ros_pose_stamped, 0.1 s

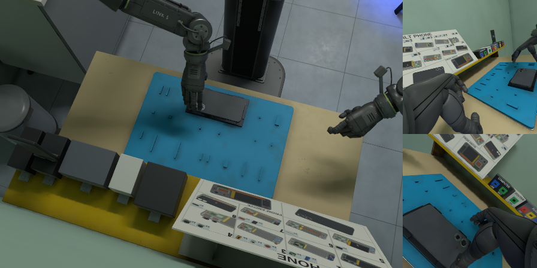R 419 -49 90, 0 8 -100, 100 9 1, 81, tips 13 -11 103, 18 89 104, 3 89 105, -11 90 102, -23 83 88. L 433 324 145, 0 -51 -86, -86 44 -26, 29, tips 13 -11 91, 13 -69 92, 5 -37 62, -8 -35 54, -18 -34 48. Base. Camera 855 113 1068, -30 -12 -95, -28 96 -3
right_pose: {position: {x: 0.4194, y: -0.0490, z: 0.0898}, orientation: {x: -0.674, y: -0.738, z: -0.028, w: 0.025}}
right_gripper: {position: 0.0806}
right_thumb: {thumb_x: 0.0127, thumb_y: -0.0106, thumb_z: 0.1031}
right_index: {index_x: 0.0176, index_y: 0.0887, index_z: 0.1044}
right_middle: {middle_x: 0.0030, middle_y: 0.0891, middle_z: 0.1055}
right_ring: {ring_x: -0.0109, ring_y: 0.0898, ring_z: 0.1022}
right_little: {little_x: -0.0228, little_y: 0.0831, little_z: 0.0883}
left_pose: {position: {x: 0.4326, y: 0.3236, z: 0.1445}, orientation: {x: 0.479, y: -0.838, z: 0.228, w: 0.131}}
left_gripper: {position: 0.0294}
left_thumb: {thumb_x: 0.0126, thumb_y: -0.0108, thumb_z: 0.0913}
left_index: {index_x: 0.0132, index_y: -0.0688, index_z: 0.0917}
left_middle: {middle_x: 0.0048, middle_y: -0.0369, middle_z: 0.0617}
left_ring: {ring_x: -0.0082, ring_y: -0.0347, ring_z: 0.0536}
left_little: {little_x: -0.0179, little_y: -0.0340, little_z: 0.0482}
base: {forward: 0.0000, left: 0.0000, turn_left: 0.000}

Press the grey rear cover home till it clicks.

right_pose: {position: {x: 0.4205, y: -0.1174, z: 0.1038}, orientation: {x: -0.631, y: -0.770, z: -0.072, w: 0.059}}
right_thumb: {thumb_x: 0.0127, thumb_y: -0.0109, thumb_z: 0.1037}
right_index: {index_x: 0.0176, index_y: 0.0891, index_z: 0.1044}
right_middle: {middle_x: 0.0031, middle_y: 0.0890, middle_z: 0.1054}
right_ring: {ring_x: -0.0109, ring_y: 0.0901, ring_z: 0.1022}
right_little: {little_x: -0.0238, little_y: 0.0878, little_z: 0.0857}
left_pose: {position: {x: 0.4327, y: 0.3223, z: 0.1448}, orientation: {x: 0.479, y: -0.838, z: 0.227, w: 0.130}}
left_gripper: {position: 0.0316}
left_thumb: {thumb_x: 0.0126, thumb_y: -0.0095, thumb_z: 0.0911}
left_index: {index_x: 0.0131, index_y: -0.0701, index_z: 0.0914}
left_middle: {middle_x: 0.0047, middle_y: -0.0370, middle_z: 0.0619}
left_ring: {ring_x: -0.0082, ring_y: -0.0347, ring_z: 0.0545}
left_little: {little_x: -0.0176, little_y: -0.0340, little_z: 0.0484}
base: {forward: 0.0000, left: -0.0002, turn_left: 0.000}
